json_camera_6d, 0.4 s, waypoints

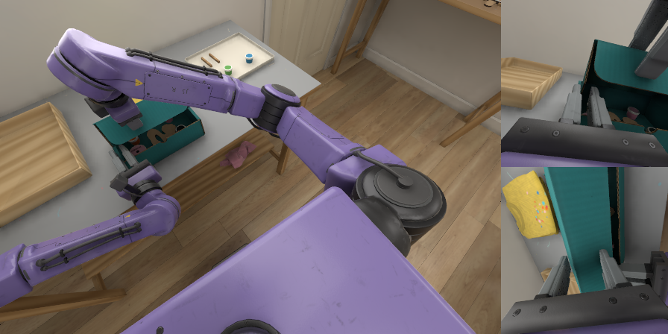R -299 -128 502, -29 10 95, 56 83 8, 50. L -343 -36 537, -64 -71 28, 77 -58 28, 16. Base. Camera 554, 0 -47 -88
{"right": {"position": [-0.299, -0.128, 0.502], "rotation": [0.779, -0.553, 0.296, 0.555, 0.827, 0.083], "gripper": 0.050}, "left": {"position": [-0.343, -0.036, 0.537], "rotation": [0.035, -0.394, -0.918, 0.766, -0.580, 0.278], "gripper": 0.016}, "base": [0.000, 0.000, 0.000]}

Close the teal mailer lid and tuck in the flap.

{"right": {"position": [-0.299, -0.129, 0.503], "rotation": [0.779, -0.554, 0.295, 0.555, 0.827, 0.087], "gripper": 0.050}, "left": {"position": [-0.356, -0.019, 0.515], "rotation": [-0.069, -0.587, -0.807, 0.847, -0.462, 0.263], "gripper": 0.016}, "base": [0.000, 0.000, 0.000]}
